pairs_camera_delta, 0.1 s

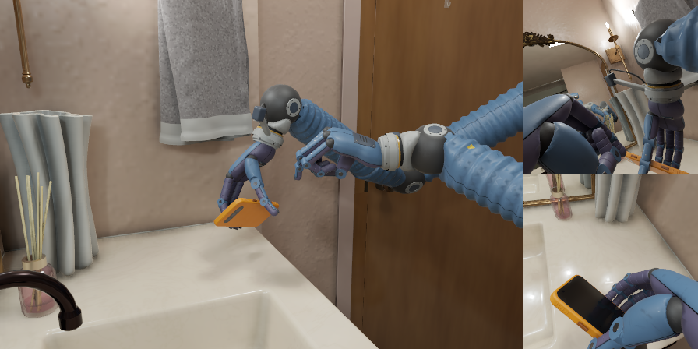R -17 80 864, 16 92 -36, -83 33 45, 81, tips 15 -5 143, 22 91 142, 6 91 142, -11 91 138. L 73 1 820, -72 54 44, 69 61 38, 0, tips 22 -47 90, 16 -42 142, 7 -34 81, -9 -32 71. Camera 389, -2 -97 -23

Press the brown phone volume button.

R: position x=-1 y=-3 z=-14 rotation rx=-2.0 ry=+4.9 rz=-3.0 grip=-15 thumb thumb_x=+1 thumb_y=+31 thumb_z=+4 index index_x=-1 index_y=-25 index_z=-3 middle middle_x=+0 middle_y=-12 middle_z=-2 ring ring_x=+0 ring_y=-7 ring_z=+0 | L: position x=-22 y=+16 z=+21 rotation rx=-3.0 ry=+0.7 rz=+3.7 thumb thumb_x=+0 thumb_y=+0 thumb_z=+0 middle middle_x=+0 middle_y=+0 middle_z=+0 ring ring_x=+0 ring_y=+0 ring_z=-1
